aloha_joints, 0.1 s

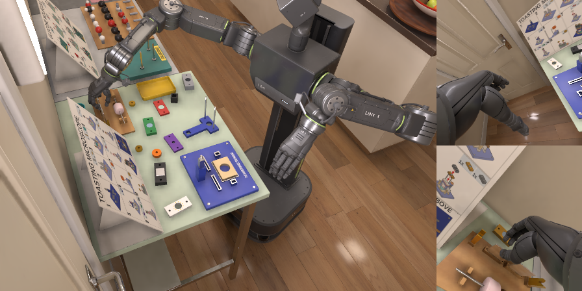R joints 116 58 -122 82 78 -57 49, 621 -407 109, -2 0 -100, 94 -34 -2, 16, tips 12 25 104, 20 54 105, 5 53 105, -8 34 55, -18 33 50. L joints 150 64 -118 111 97 -79 42, 470 279 297, 0 0 -100, -100 4 0, 81, tips 13 10 103, 18 -89 104, 3 -90 105, -11 -90 102, -24 -88 86. Torso joints 609. Base. Camera 1048 530 1046, -49 -42 -76, -70 71 6
[2.619, 1.119, -2.067, 1.943, 1.701, -1.372, 0.737, 1.00, 0.013, 0.010, 0.103, 0.018, -0.089, 0.104, 0.003, -0.090, 0.105, -0.011, -0.090, 0.102, -0.024, -0.088, 0.086, 2.027, 1.006, -2.125, 1.432, 1.358, -0.992, 0.858, 0.19, 0.012, 0.025, 0.104, 0.020, 0.054, 0.105, 0.005, 0.053, 0.105, -0.008, 0.034, 0.055, -0.018, 0.033, 0.050, 0.609, 0.000, 0.000, 0.000]

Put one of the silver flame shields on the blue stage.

[2.618, 1.121, -2.068, 1.945, 1.700, -1.371, 0.737, 1.00, 0.013, 0.010, 0.103, 0.018, -0.089, 0.104, 0.003, -0.090, 0.105, -0.011, -0.090, 0.102, -0.024, -0.088, 0.086, 2.010, 1.005, -2.125, 1.404, 1.356, -0.967, 0.841, 0.20, 0.013, 0.025, 0.104, 0.020, 0.054, 0.105, 0.006, 0.054, 0.105, -0.009, 0.034, 0.055, -0.018, 0.033, 0.050, 0.610, 0.000, 0.000, 0.000]
